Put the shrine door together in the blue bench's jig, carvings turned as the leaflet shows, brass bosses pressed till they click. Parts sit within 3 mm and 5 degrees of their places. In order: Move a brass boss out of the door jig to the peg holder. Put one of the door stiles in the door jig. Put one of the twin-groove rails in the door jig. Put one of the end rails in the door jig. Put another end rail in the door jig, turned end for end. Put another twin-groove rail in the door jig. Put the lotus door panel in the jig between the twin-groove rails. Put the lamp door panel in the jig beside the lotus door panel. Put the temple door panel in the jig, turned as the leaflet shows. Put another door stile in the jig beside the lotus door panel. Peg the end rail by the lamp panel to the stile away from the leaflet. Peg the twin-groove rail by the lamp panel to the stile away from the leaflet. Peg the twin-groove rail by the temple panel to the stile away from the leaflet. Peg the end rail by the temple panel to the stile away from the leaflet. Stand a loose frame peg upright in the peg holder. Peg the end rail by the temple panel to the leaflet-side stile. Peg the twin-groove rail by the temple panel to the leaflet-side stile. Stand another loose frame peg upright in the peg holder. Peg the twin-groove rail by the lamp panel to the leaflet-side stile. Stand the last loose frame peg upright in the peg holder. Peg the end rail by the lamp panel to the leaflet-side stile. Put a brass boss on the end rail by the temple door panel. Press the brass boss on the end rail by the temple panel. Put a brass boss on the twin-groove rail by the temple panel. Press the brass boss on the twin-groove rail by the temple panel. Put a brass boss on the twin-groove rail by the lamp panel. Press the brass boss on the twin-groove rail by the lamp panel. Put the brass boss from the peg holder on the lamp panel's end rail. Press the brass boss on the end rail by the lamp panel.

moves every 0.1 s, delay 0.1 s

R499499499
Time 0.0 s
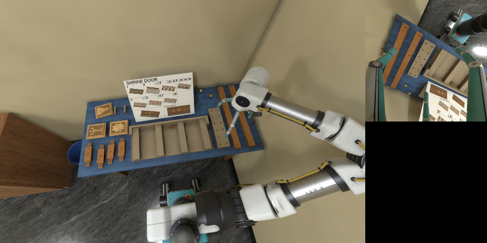C564 R562679339500600500401500486175t500404700i583548700m417548700e621597269

R499497499t500506500i495497500m505497500
R499495499t500512500i490494500m510494500
Rt500512500i490494500m510494500
Rt500511500i491495500m509495500
Rt500511500i490495500m510495500
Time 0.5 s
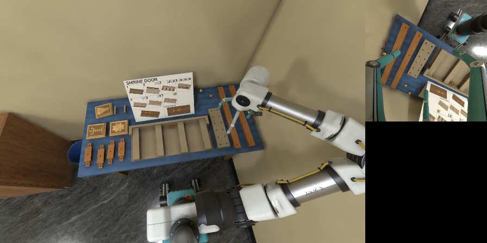C564 R562678339500600500401500486153t500417700i572541700m428541700e621597269

Rt500511500i491495500m509495500
Rt500511500i491495500m509495500
Rt500511500i491494500m509494500
Rt500511500i491494500m509494500
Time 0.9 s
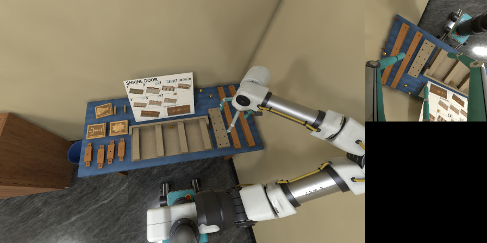C564 R562678339500600500401500486125t500432700i560535700m440535700e621597269

Rt500511500i490494500m510494500
R498498498t500511500i490495500m510495500
R498497497t500511500i490495500m510495500
Rt500512500i490494500m510494500
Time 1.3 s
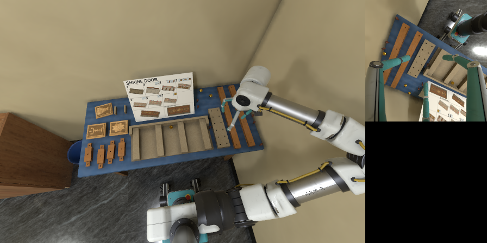C564 R562678339500600500401500486095t500447700i547527700m453527700e621597269

Rt500512500i490494500m510494500
Rt500512500i490494500m510494500
Rt500512500i489494500m511494500
Rt500513500i489494500m511494500
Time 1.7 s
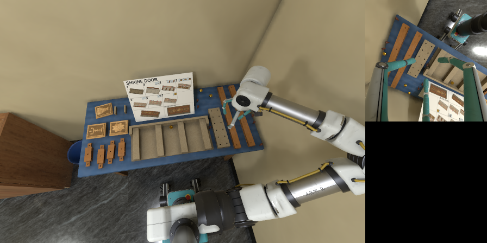C564 R562677338500600500401500486065t500463700i535520700m465520700e621597269

Rt500513500i489494500m511494500
Rt500513500i489494500m511494500
Rt500506500i489493500m511493500
R499499499t500505500i495497500m505497500
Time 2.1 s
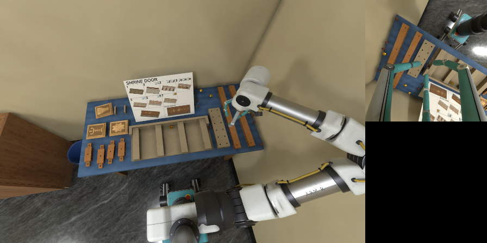C564 R562677338500600500401500486032t500480700i520512700m480512700e621597269

Rt500502499
Rt500510497i491495496m509495496e502499501
R499500499t500501500i497498500m503498500e502496501
Rt500505499i492496498m508496498e502493502
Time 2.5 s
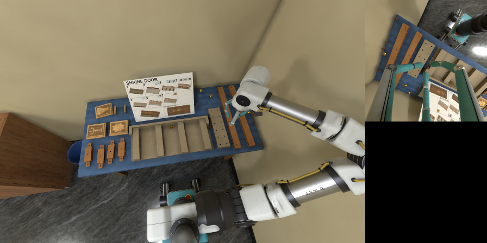C564 R562678339500600500401500486014t500488698i512507698m488507698e621596270

Rt500496502i503502502m497502502e502492502
Rt500497501e503490503
Re503487503
Re503485504
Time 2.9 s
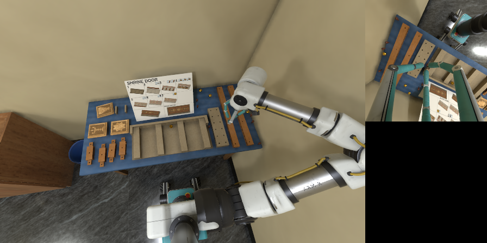C564 R561683343500600500401500486018t500484700i513508700m487508700e620597274

Re503484504
Re502483505
Re502482505
Re502482505
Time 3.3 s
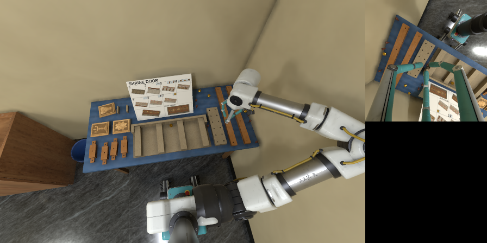C564 R561691348500600499401500486020t500484700i514508700m486508700e619598281

Re503483506
Re503482506
Re502482507
Re502482507
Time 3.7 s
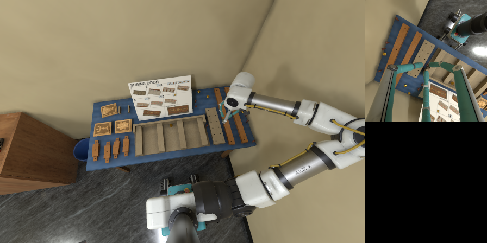C564 R560701352500600499401500486020t500484700i514508700m486508700e619600287

Re502482507
R498498499e502483507
Re502485507
Re502488506
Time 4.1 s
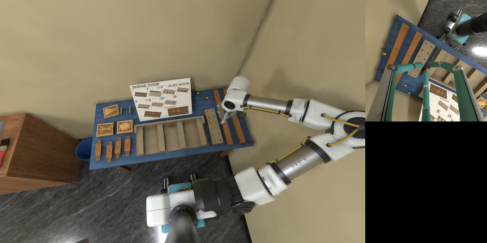C564 R559710354500600500401500486020t500484700i514508700m486508700e618602293

Re502490504
R499498499e502492503
Re503494502
hold
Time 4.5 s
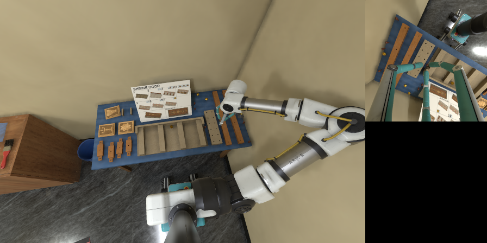C564 R559715355500600500401500486020t500484700i514508700m486508700e617604296

hold
hold
hold
B500501500
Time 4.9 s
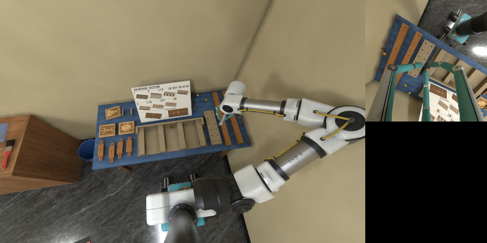C564 R559717355500600500401500486020t500484700i514508700m486508700e617604296

B500509500
B499523500
B498539500
B498550500
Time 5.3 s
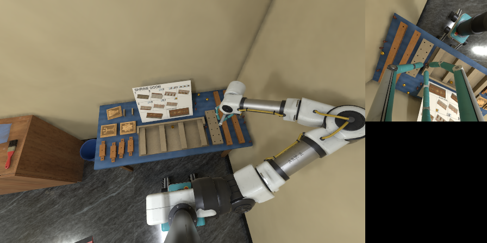C564 R555717355499600499401499486020t500484700i514508700m486508700e610604296

B498554500
B498551500
B498542500
B499528500
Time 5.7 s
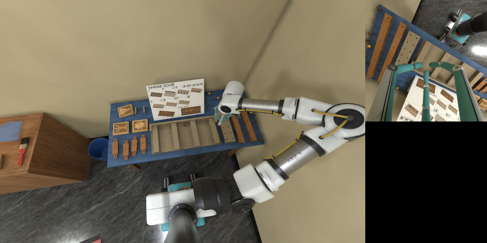C564 R559716355501600500401501486020t500484700i514508700m486508700e619604297

B500511500
hold
hold
hold
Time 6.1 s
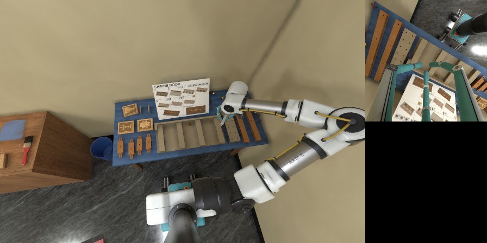C564 R562717356500600500401500486020t500484700i514508700m486508700e621606296

hold
hold
hold
hold
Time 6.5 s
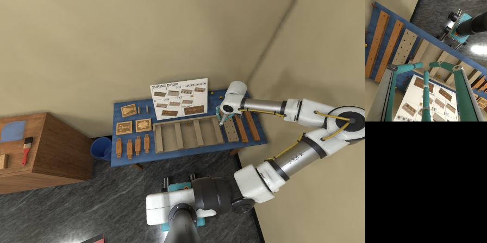C564 R559716355500600500401500486020t500484700i514508700m486508700e617604296

hold
hold
hold
hold
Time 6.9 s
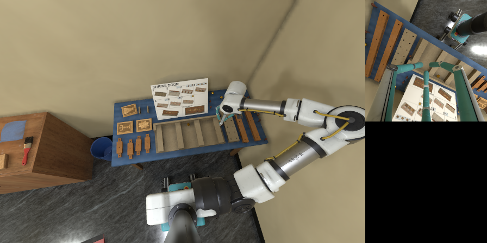C564 R559716355500600500401500486020t500484700i514508700m486508700e617604296

hold
R503508501503498501500
R508520504506495501500
R516536507509492503500
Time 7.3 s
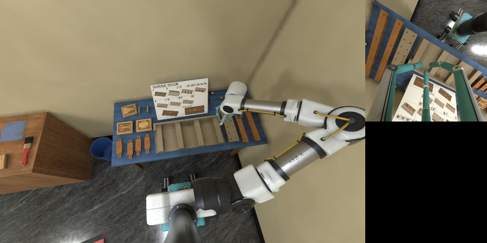C564 R561719356499600502401500484020t500484700i514508700m486508700e620607296

R522548511512489504500
R525556513515487504500
R526559513516486504500
R525560513517486504500
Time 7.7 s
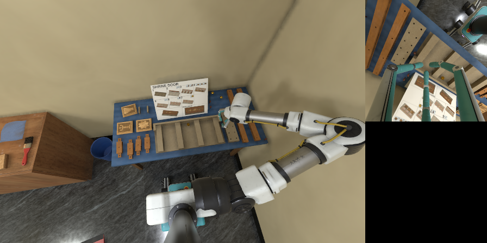C564 R568737362493598516405498470020t500484700i514508700m486508700e629622292

R525560514517486505500
R524561514518485505500
R523560515518486505500
R518555514516488504500
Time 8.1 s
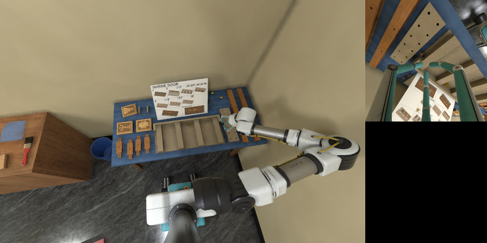C564 R576758369483593533411500454020t500484700i514508700m486508700e637643284

R512548514512491502500
R505538513509493502500
R499530511506495501500
R497518506504497501500
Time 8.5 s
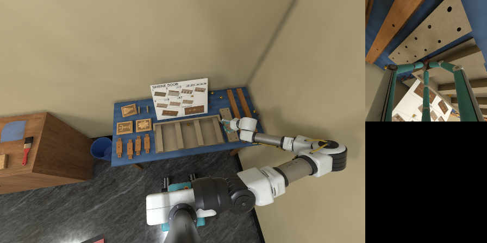C564 R578772374477588541416503446020t500484700i514508700m486508700e637650287

hold
hold
R499499499
hold
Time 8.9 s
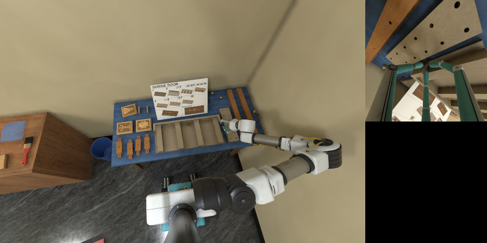C564 R578774375476587543417504445020t500484700i514508700m486508700e636651288

hold
hold
R498505502e496499510
R496510506e490494523
R494513511501500500500e483488536
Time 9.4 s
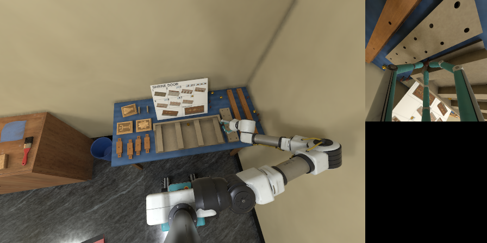C564 R578775376476587543416504445020t500484700i514508700m486508700e635651291

R493514507e479486540
R495511501499499500500e484489529
Re492494514
hold
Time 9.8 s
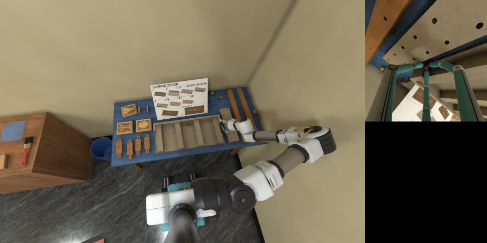C564 R576780378476587543417504445019t500484699i514508700m486508700e629646301

Rt500502500i497498500m503498500
Rt500505500i495497500m505497500
R500499499
Rt500505500i495497500m505497500
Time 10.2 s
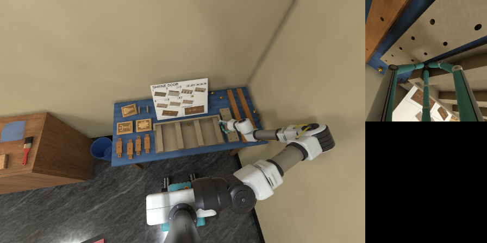C564 R576781378476587542417504445011t500488699i510506700m490506700e629646302

Rt500505500i495497500m505497500
Rt500505500i495497500m505497500
Rt500505500i495497500m505497500
Rt500502499i496498498m504498498
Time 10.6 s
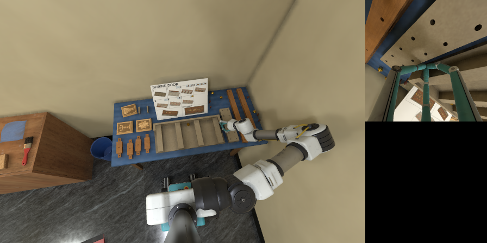C564 R576781378476587542417504445000t500494700i506503700m495503700e629646302

Rt500503499i495497498m505497498
hold
Rt500504499
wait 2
Rt500502499i496498498m503498498
Rt500497500i501501499m498501499
Rt500491500i507504499m493504499
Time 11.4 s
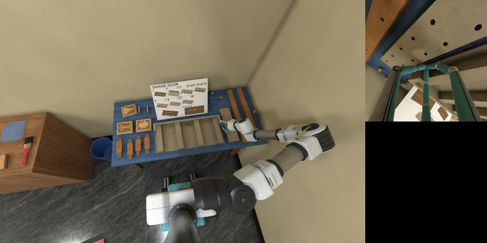C564 R576781378476587542417504445000t500493699i505503700m494503700e629646302

Rt500490500i509505500m492505500
hold
hold
Rt500497501
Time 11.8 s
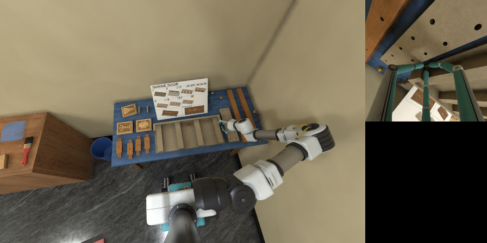C564 R576781378476587542417504445018t500485699i514508700m487508700e629646302

Rm499500500
R501495497t500496501
R502489494
R504484491
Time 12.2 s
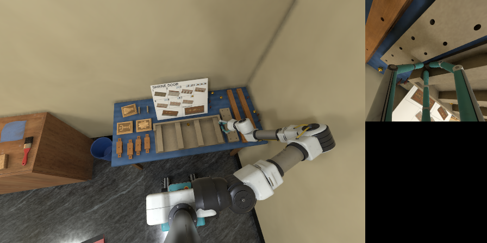C564 R577779377476587542417504445020t500483700i514508700m486508700e630645301

R504483489
R503487490t500501500
R502492494t500502500
hold
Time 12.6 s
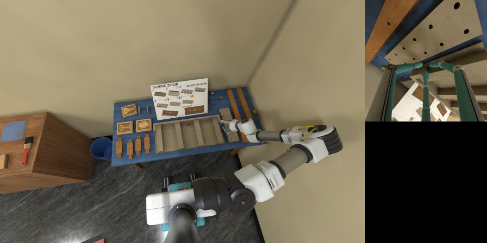C564 R578775374476587542417504445020t500483700i514508700m486508700e631641298

hold
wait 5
R500498499
R502497500501501500500
R504496501
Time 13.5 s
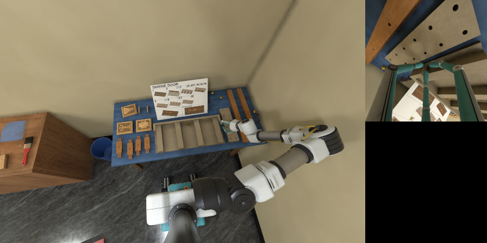C564 R579775374476587542417504445020t500484700i514508700m486508700e631641298

R506494501502501499500
R508493502502502499500
R511492503502502499500
R513491504502503498500
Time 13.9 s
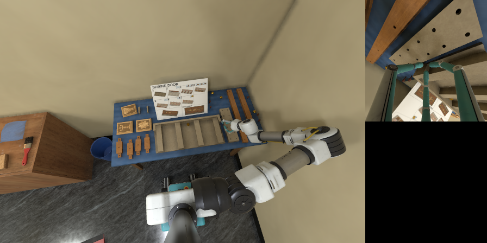C564 R582773375477587545416505447020t500484700i514508700m486508700e632640296

R515489505503503498500
R517488505503504498500
R519488505503504498500
R520487505503504498500
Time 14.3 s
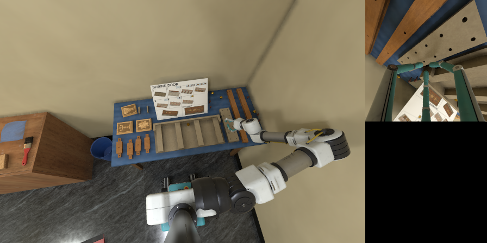C564 R588770378481586548414509450020t500484700i514508700m486508700e633639293

R521487504503505498500e506499485
R522486504503505498500e508501481
R522486503504506498500e508501481
R522486503504506498500e507502482
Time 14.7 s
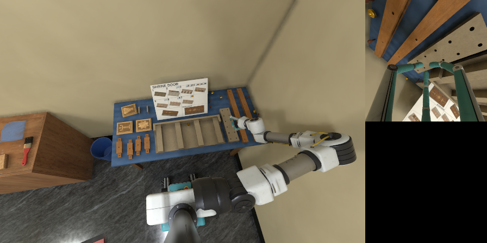C564 R596765380485584552411512456020t500484700i514508700m486508700e635637287

R522487503504506498500e507503482
R522487503503506498500e507505482
R521488502503506498500e507506482
R519489501503506499500e507508481
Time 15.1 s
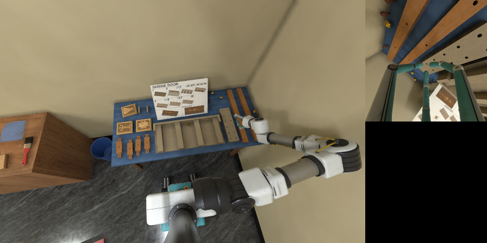C564 R604761382491582556408515463020t500484700i514508700m486508700e637638281

R518490500503506499500e507510480
R516491500503506500500e507512480
R513493500503506500500e506512484
R510494501503506500500e506515484
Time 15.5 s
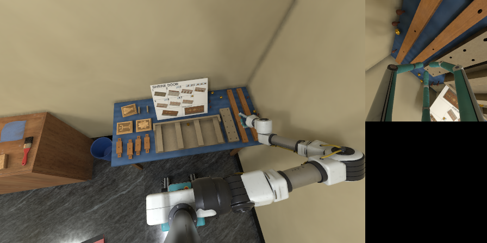C564 R610758383494580559406517469020t500484700i514508700m486508700e639639276

R508496501502506500500e505515487
R505497501502505501500e505517486
R501498501502504501500e504517489
R497499502502503502500e503519491
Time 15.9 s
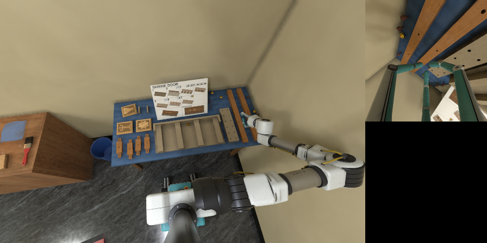C564 R613758383498579562404516476020t500484700i514508700m486508700e641645271

R494500504501503502500
R491500505501502502500e502519496
R488501506500501502500e502521499
R484500507500500502500e500520501
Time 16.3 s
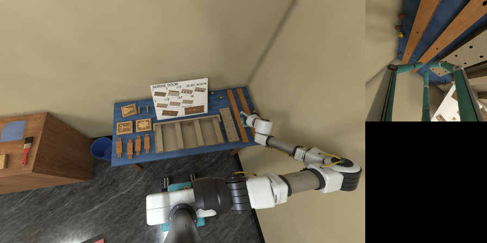C564 R611758385497578562403514478020t500484700i514508700m486508700e642651269

R481500508e499518504
R479500508500499502500e498516506
R477499509
R476497510500497501500
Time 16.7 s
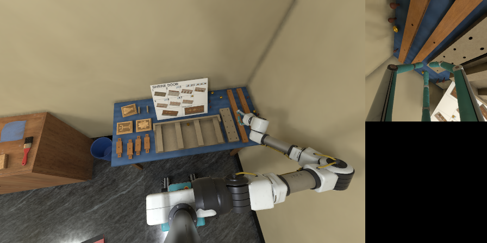C564 R604758388495578562403512477020t500484700i514508700m486508700e641657271

R474497510500496501500
R473495511499496500500e497513512
R473494511499496500500e497510514
R473492512500495499500e496505517
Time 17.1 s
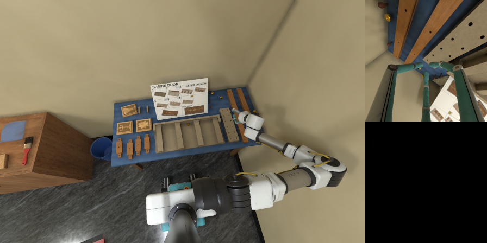C564 R595758392492579561404511473020t500484700i514508700m486508700e640662275

R473492511500494499500e497501517
R474490511500494499500e496499517
R475488511499494498500e495499518
R477487510499494497500e495498517
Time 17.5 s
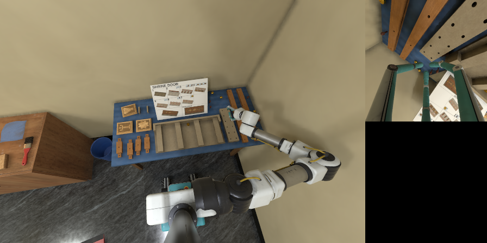C564 R586755396488579560406512467020t500484700i514508700m486508700e639662280

R478487509499494497500e496496515
R480486509500494497500e495495516
R482486509500494496500e495493516
R484486508500494496500e496492513
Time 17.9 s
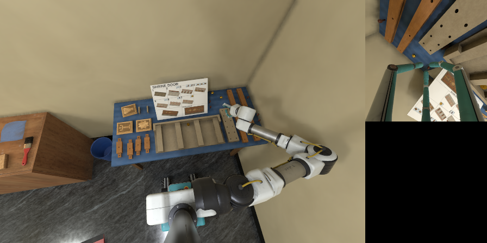C564 R579751400487580559410515460020t500484700i514508700m486508700e637661286

R486486507500495496500e496492512
R487485506500495496500e496491512
R490485505500495495500e497490509
R491486504499496495500e497488509
